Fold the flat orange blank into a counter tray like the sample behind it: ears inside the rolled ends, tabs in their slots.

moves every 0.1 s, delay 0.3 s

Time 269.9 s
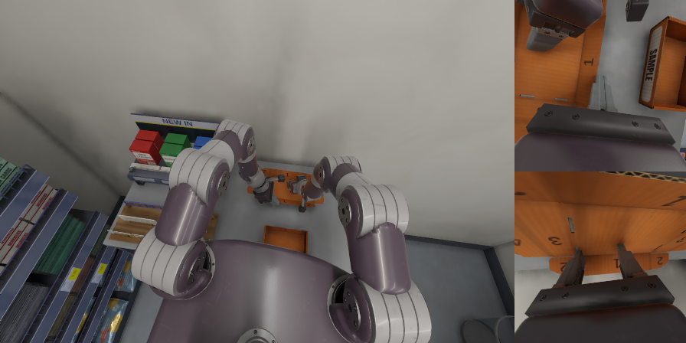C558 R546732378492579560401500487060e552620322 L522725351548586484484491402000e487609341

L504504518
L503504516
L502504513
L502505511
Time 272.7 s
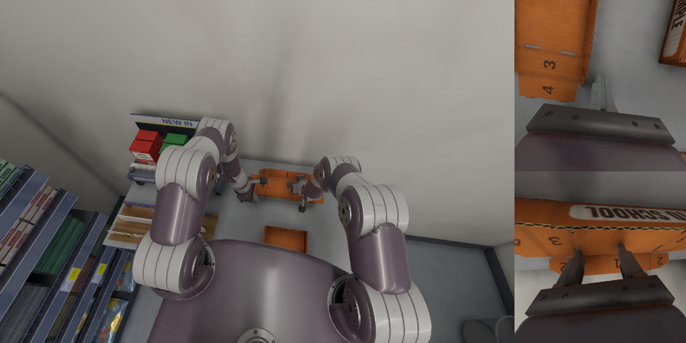C558 R546732377492579560401500487060e552620321 L500730354537593494484500401000e476609341

L505500525500500499500
L513500522
L521500517500500499500
L523500509
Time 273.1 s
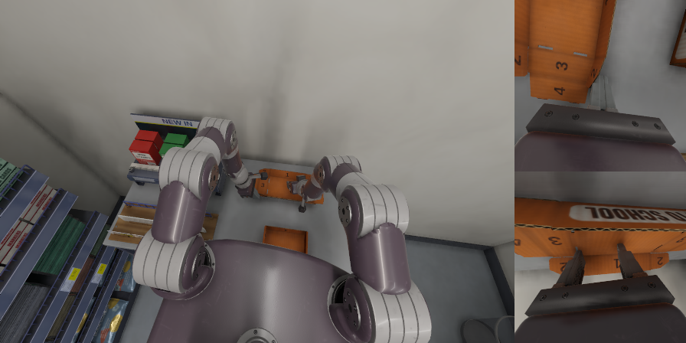C558 R546732377492580560401500487060e552620321 L501730361537593494484500401000e476611343

L522499502
L519499495
L515500491500500498500
L511500491
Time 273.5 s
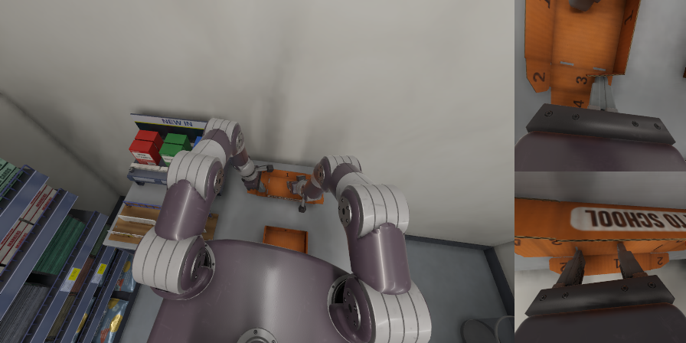C558 R546732377492580560401500487060e552620321 L508730368538592493484500401000e480614345

L508499491
L505500493
L502500497500500499500
L496497505
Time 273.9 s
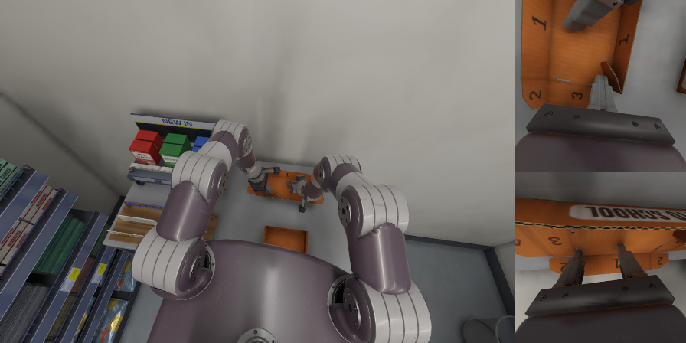C558 R546732377492579560401500487060e552620321 L516730365539592494484500401000e485614343

L489494512
L486490512
L486485509501499501500
L491480513505499506500
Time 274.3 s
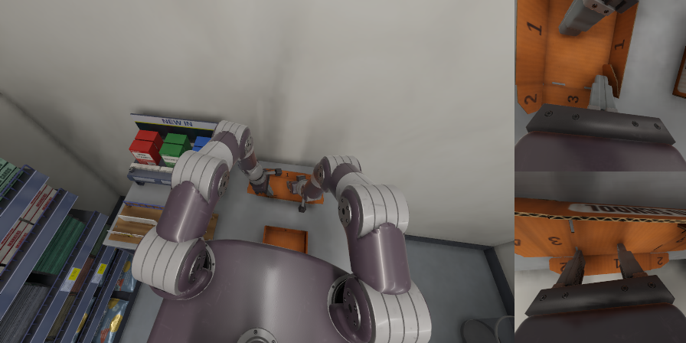C558 R546732377492579560401500487060e552620321 L516730364540591494484500401000e485614343

L497479520510500511500
L500482529511499511500
L500487535510499509500
L500493537509499506500
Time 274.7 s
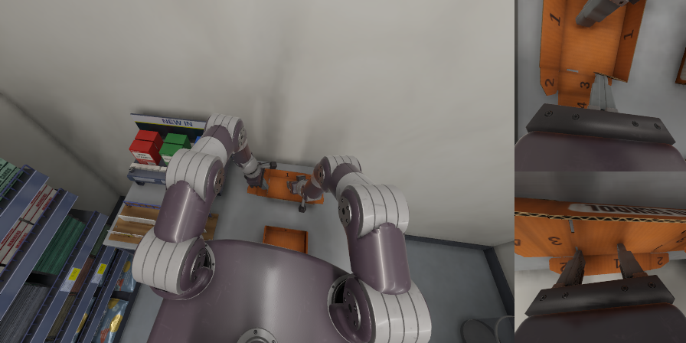C558 R547732377492579560401500487060e552620321 L511722371535594499485505401000e484605344

L500497538508499503500
L500499538507500502500
L500502537507500502500
L499511531506499502500
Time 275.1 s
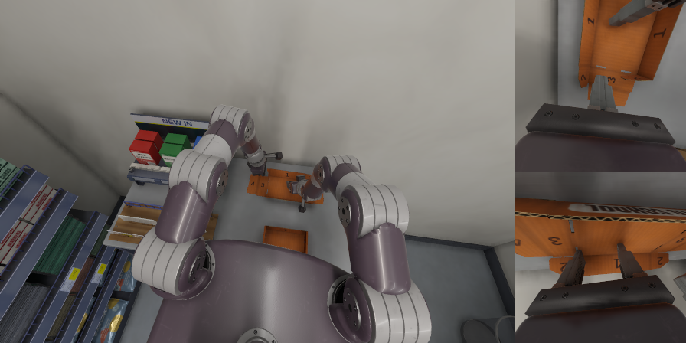C558 R546732377492580560401500487060e552620321 L510718386524596513485517403000e486604345

L497520523504499501500
L496525511
L495525499
L494516485
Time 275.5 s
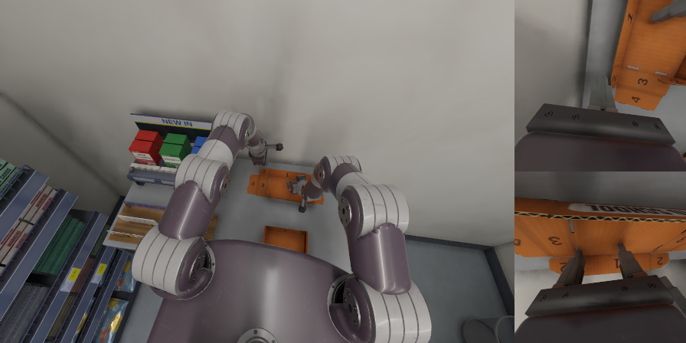C558 R546732377492580560401500487060e552620321 L510720399521596520485524404000e485610346

L493506476
L493501474499501499500
L496501473497501498500
L505501474496501498500
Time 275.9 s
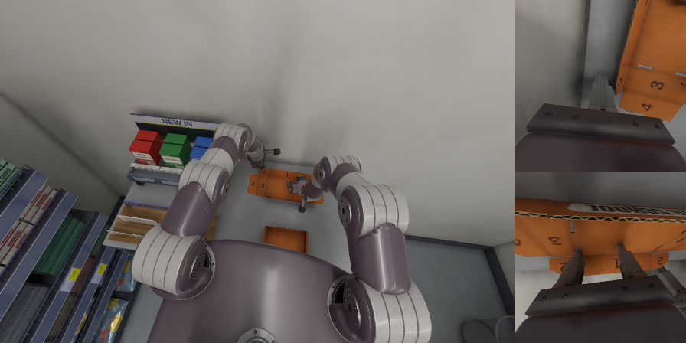C558 R546732377492579560401500487060e552620321 L508729398521595522485526404000e484618346

L514501476496501498500
L519501483495501497500
L520500491495500497500
L519500498496500498500
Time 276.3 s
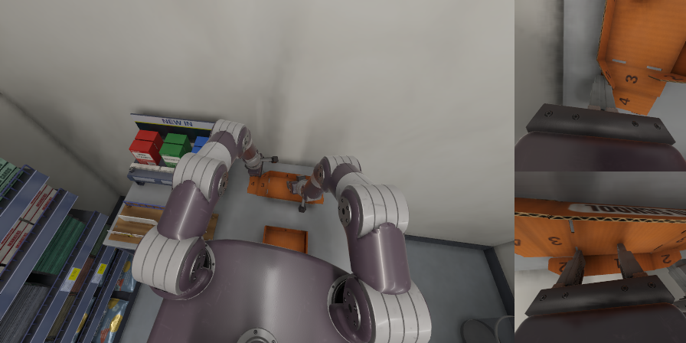C558 R546732377492579560401500487060e552620321 L508729388524595519485523404000e485614344

L518500502496501498500
L515500505496501497500
L511500506496501497500
L507500505496500497500
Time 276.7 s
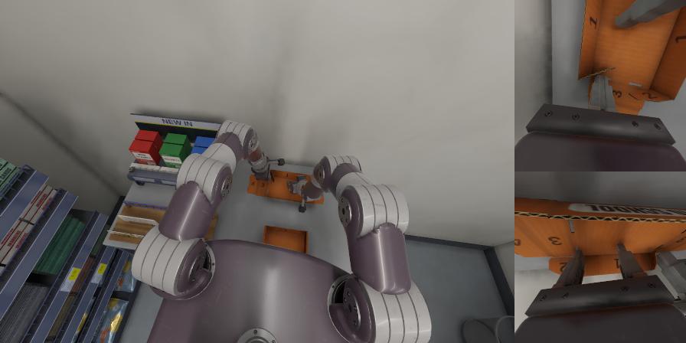C558 R546732377492580560401500487060e552620321 L515730384527595513485518403000e488615344

L502499502497500497500
L493497496
L486494492
L483489493
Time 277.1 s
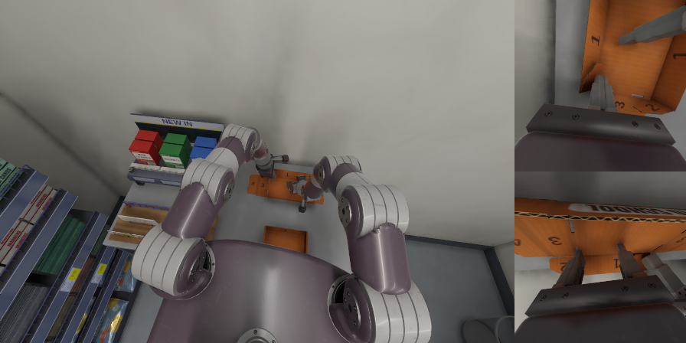C558 R546732377492580560401500487060e552620321 L520730386531595507484512402000e489619344

L486486495499500499526
L502484487497501494500
R499509494 L519484477496502489535
R499504495 L528487473495501486500
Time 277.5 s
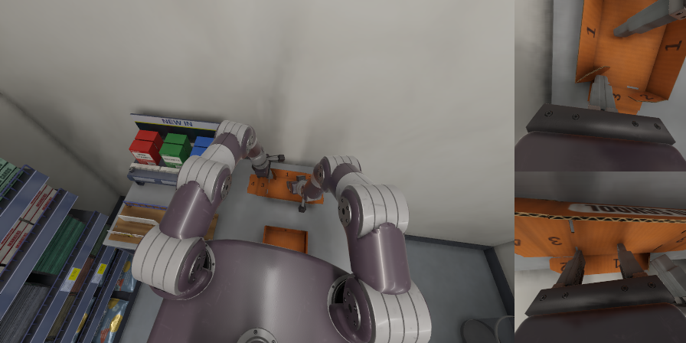C558 R546732377492579560401500487060e552620321 L516727384532594506485511402000e486615345

R501498495 L530493474495501487500
R508493495 L523510482497501492500e508514500
R515489496499500500495 L515525491
R518488496499501502500 L508524495
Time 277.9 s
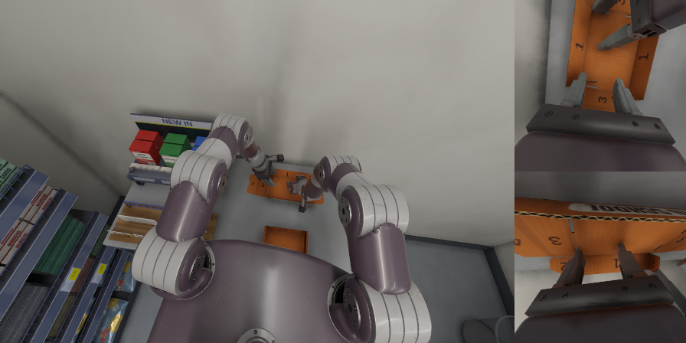C558 R546732377492580559401500486060e552619321 L523721375547588500485508401049e486610343

R518489496498503504488 L502515498500500499500
R517488498497505507500 L500509499
R516487499495506509482 L499506499
R516487499493508512500 L499505499
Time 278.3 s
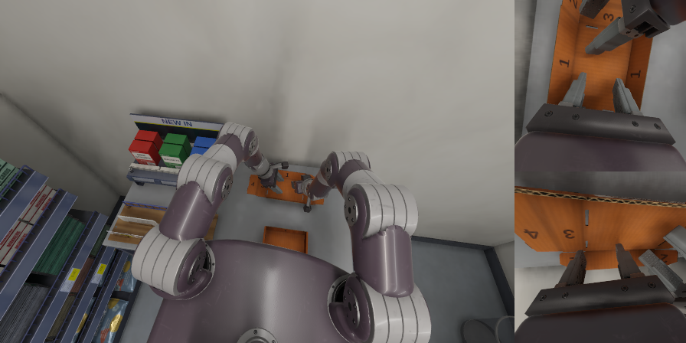C559 R551728375491581558401498487055e556615320 L528728371551586498484507401049e488617342

R515487501493509514475 L499506499
R514489504492509514500 L500508499
R513490508492508514500 L500510499
R511492513494507513500
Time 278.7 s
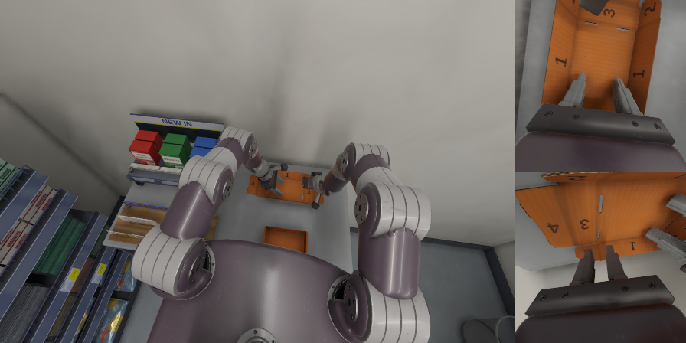C558 R559723375485583553401484497025e564609322 L528731371552585497484507401050e488620343

R509495516495505510500
R506497518496502508500
R504499520497501506500
R503501521498500504500
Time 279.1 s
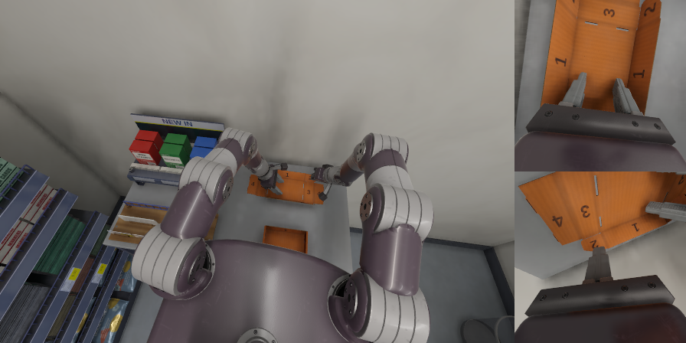C558 R565718380472584546408463512000e574606327 L528731372552585497484506401050e487621344

R503503520499499504500
R502507518499499504500
R502512514
R501516508500500501500
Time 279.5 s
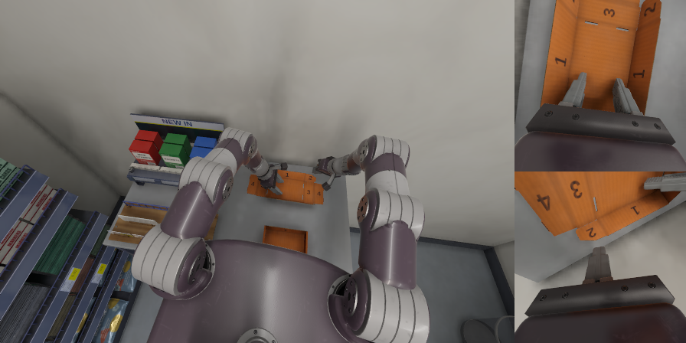C558 R567718388465584543411456514000e577613328 L528731372552585496484505401050e487621343

R500518503
R500517500
R500514500
R499508500
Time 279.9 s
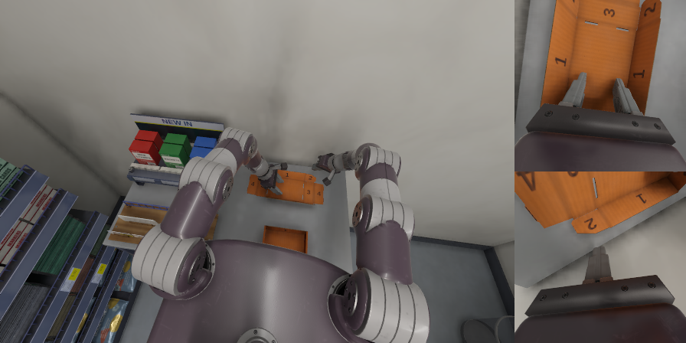C558 R567724393462583541413453514000e577624327 L528731372552585496484505401050e487621343

hold
hold
hold
hold
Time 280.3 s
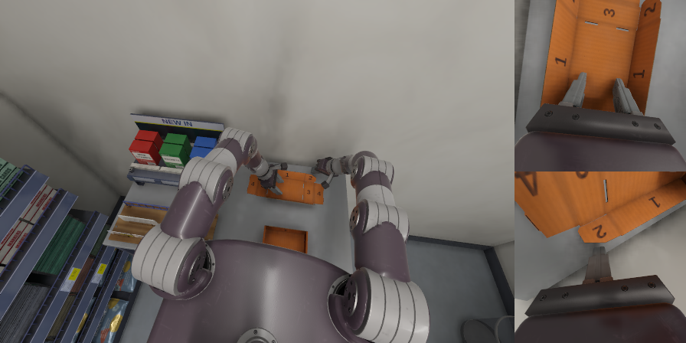C558 R567729393462583541413453514000e576629326 L528731372552585496484505401050e487621343

hold
R499500501
hold
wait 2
R499500486498499501500
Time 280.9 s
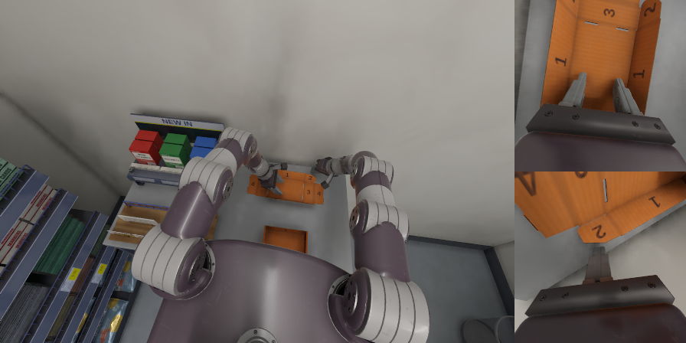C558 R567729393462583541413453514000e576629326 L528731372552585496484505401050e487621344

R499501472496498501500 L500509499
R499500468496498500500
R496501469496498500500
R486501473496498501500
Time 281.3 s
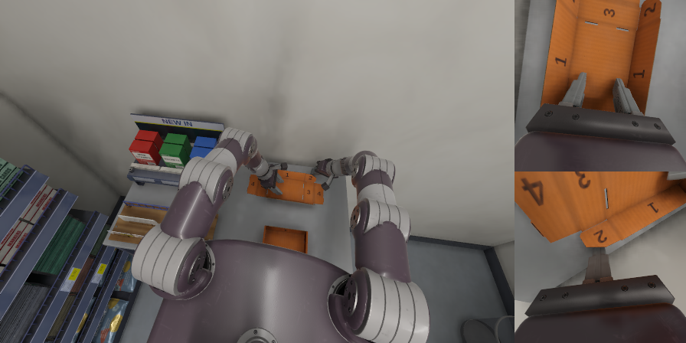C558 R567729388461583539413453514000e578625326 L528731372552585496484505401050e487621343

R477500479496498501500
R475499488497498500500
R478499496497499500500
R482500501497499501500
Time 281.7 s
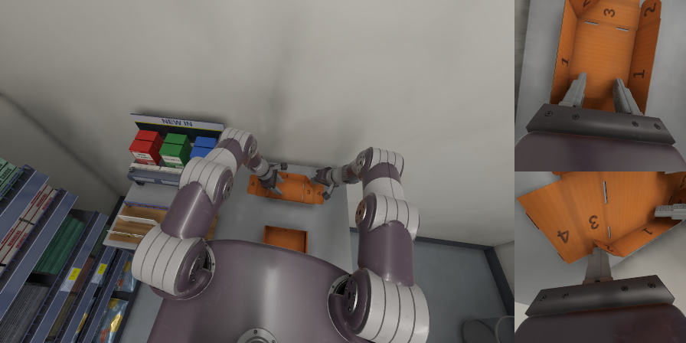C558 R562730376459585534413453514000e576619327 L528731372552585496484505401050e487621344

R485500505497498501500
R488500506498498501500
R491500506498498501500
R495499505497498500500
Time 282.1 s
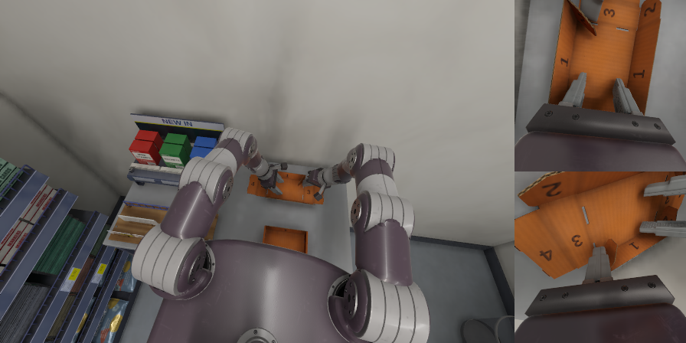C558 R554730376458586529413453515000e571618328 L528731372552585496484505401050e487621344

R499499502497499500500
R505497497
R512495491
R515489492
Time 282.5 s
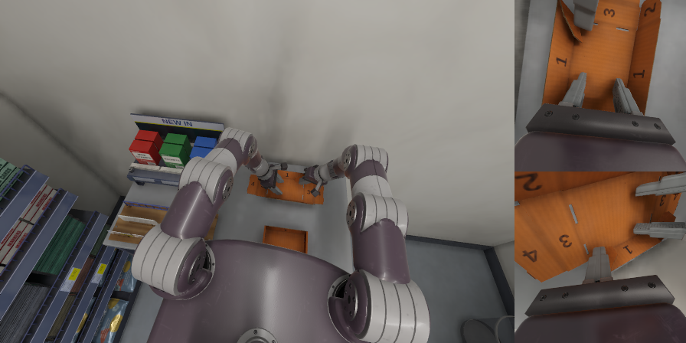C558 R552729378457587525413453514000e570620329 L528731372552585496484505401050e487621343

R513484494
R507480484502501500500
R502480471504502499500
R500484462505502499500
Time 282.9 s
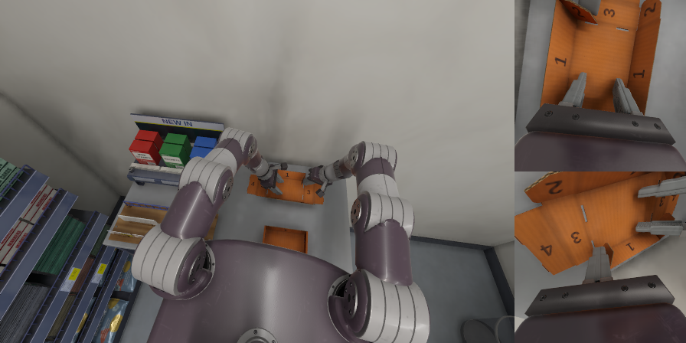C558 R557725375457587525413453515000e574614328 L528731372552585496484505401050e487621344

R500489457504502499500
R499494455503502500500
R499499455503502500500
R499508459504502499500
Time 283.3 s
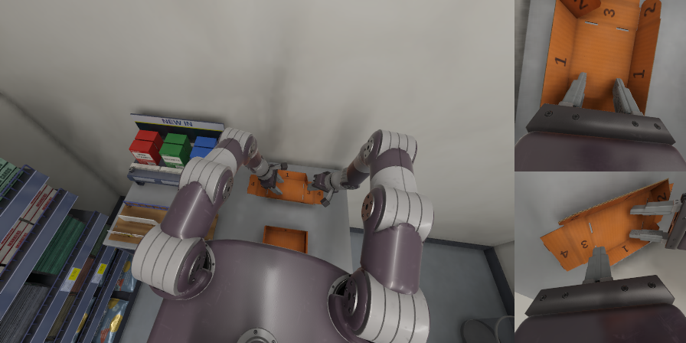C558 R558718363459585532413453514000e576604326 L528731372552585496484505401050e487621344

R500517465504502499500
R502526481
R504531497501500500500
R505521509501500500500
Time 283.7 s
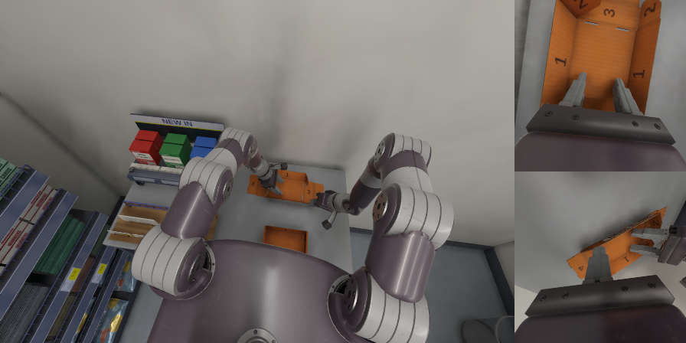C558 R558720344461584539413453514000e579601321 L528731372552585496484505401050e487621344

R506507516
R507500523499500499500
R505499526498499500500
R496499528497499500500
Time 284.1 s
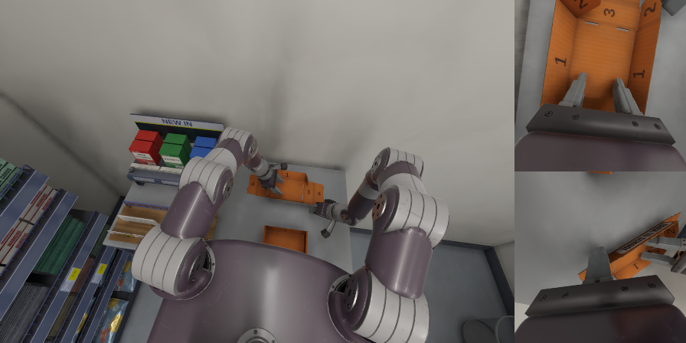C558 R560730344461583541413453514000e582613320 L528731372552585496484505401050e487621343

R485499527497499500500
R480499519498499500500
R481499511498499500500
R483500503497499500500
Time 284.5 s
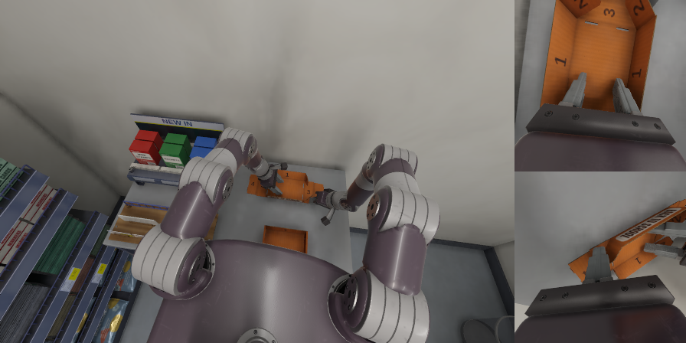C558 R559730356460584537413453514000e578613324 L528731372552585496484505401050e487621344

R484500501498498501500
R487500498498498501500
R490499497497499501500
R494499497497499500500
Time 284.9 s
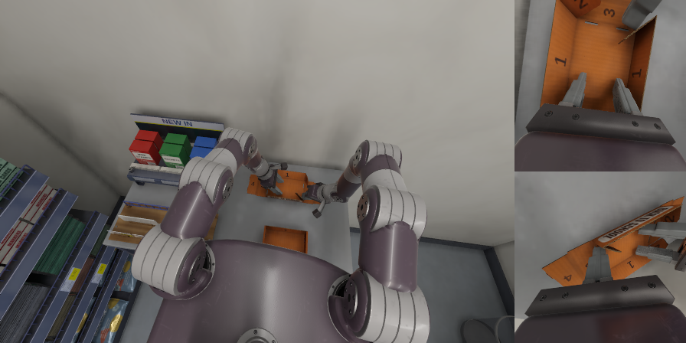C558 R551730359459585533413453514000e572613326 L528731372552585496484505401050e487621344

R498499499498498500500
R506498501
R514495503
R516489502
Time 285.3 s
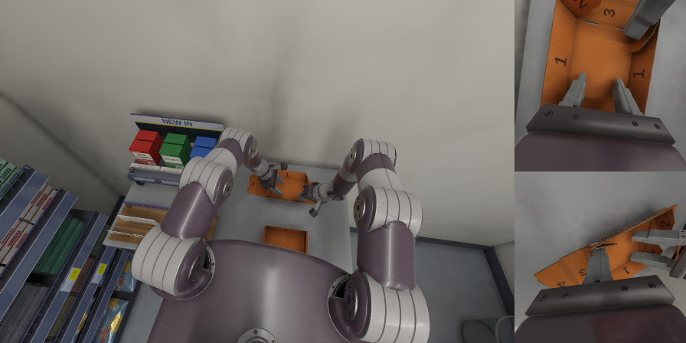C558 R549729358458586528413453514000e570612327 L528731372552585496484505401050e487621344

R514485500
R511486503501501500500
R510488506502502500500
R510489507503502499500
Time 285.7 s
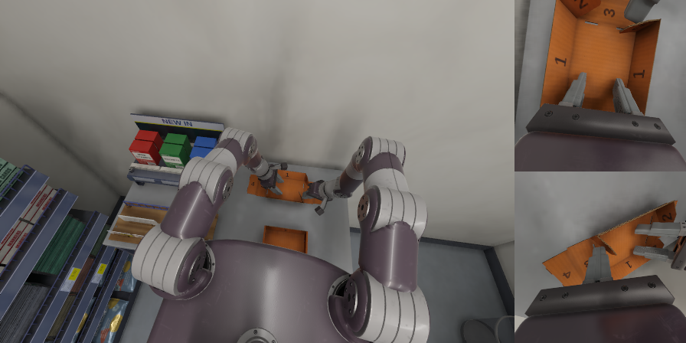C558 R554725359458586528413453514000e574608326 L528731372552585496484505401050e487621344

R512489508505502497500
R515491507507503494500
R518495505508503492500
R519498503510504490500
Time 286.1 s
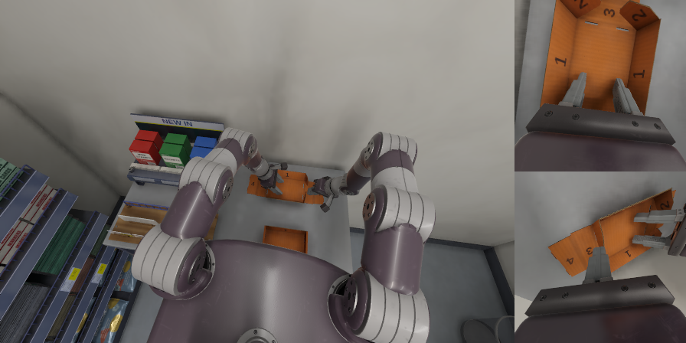C558 R560720362460585534412454514000e577604325 L528731372552585496484505401050e487621344

R520500502511505488500
R521502501511505486500
R521503501510504485500
R521503500508503484500
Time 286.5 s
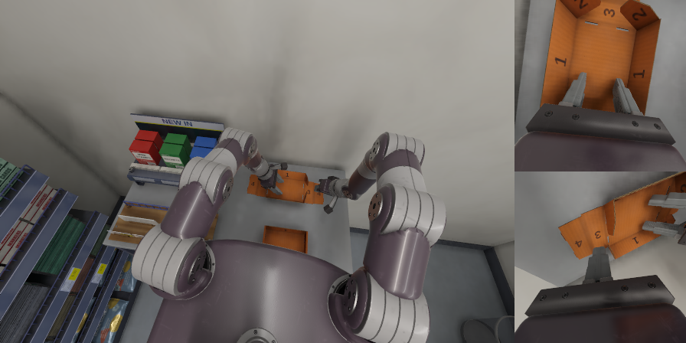C558 R568719364475584548407465514000e578603322 L528731372552585496484505401050e487621344

R520504500507503483500
R517508500503502482500
R512512500499501483500
R506514500498500488500
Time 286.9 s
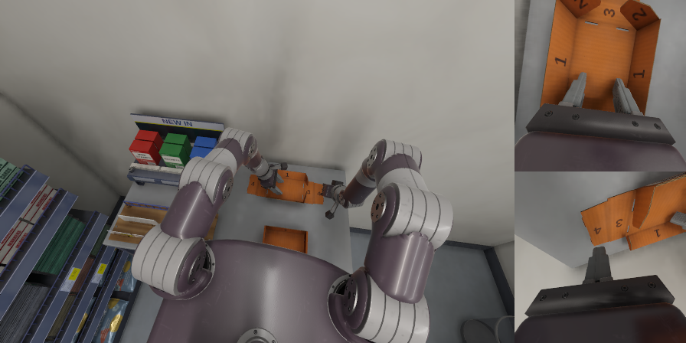C558 R576720364494581559403483515000e576605320 L528731372552585496484505401050e487621344

R501513499499500493500
R499507500
R499502500500500499500
hold
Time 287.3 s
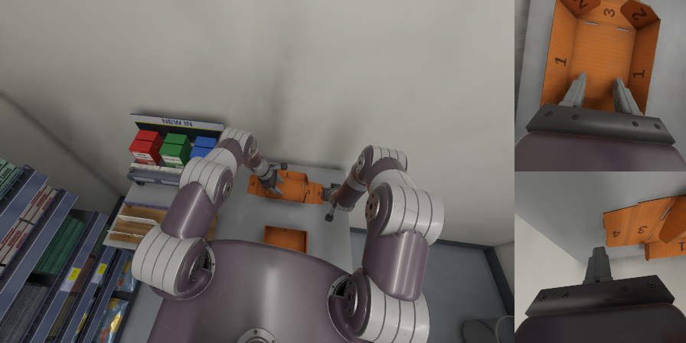C558 R581726363513580559401504516000e571611320 L528731372552585496484505401050e487621344

hold
R500506501500500498500
R500512502500500497500
R500512501
R500509500
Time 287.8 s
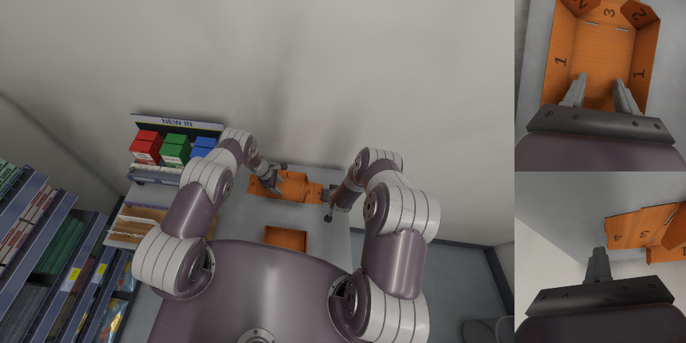C558 R581727364514580559401505516000e571613321 L528731372552585496484505401050e487621344

R499506500
R498504500
R497503501
R495503501
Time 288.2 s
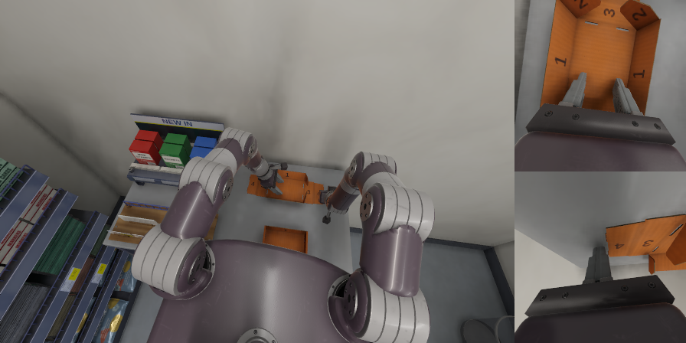C558 R581732364515580559402507516000e570617321 L528731372552585496484505401050e487621344

R494503501 L500509499
R494503501
R494503501
hold
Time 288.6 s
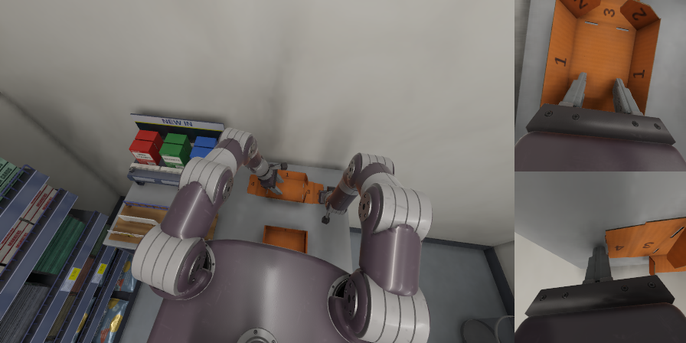C558 R581732364516579559402508516000e569618321 L528731373552585497484506401049e487621344

R496501502
R497499502
R497496501500500502500
R497493501500500503500
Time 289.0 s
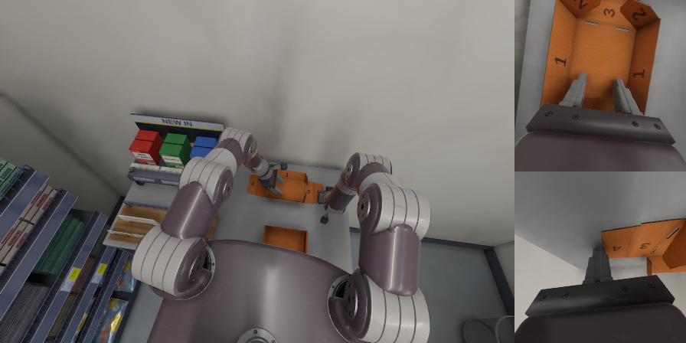C558 R580732364516579559402508516000e568618321 L528731373552585497484506401049e487621344

R497493501501500507500
R497493501502500512500
R496493501503500515500
R495494501503500516500
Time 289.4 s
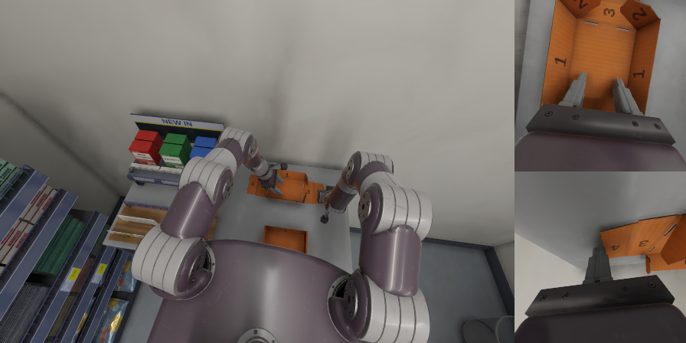C558 R579730364514580558401505516000e569615321 L528731372552585496484505401050e487621344

R494494501503500516500
R493494501503500516500
R491495501502500514500
R490497500502499512500
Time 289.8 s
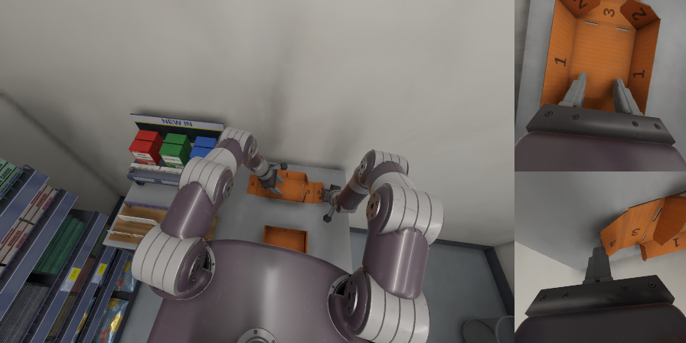C558 R578728365496579562403483517000e577613319 L528731372552585496484505401049e487621344

R488498500502499509500
R488497500501500506500
R487493500
R485490499
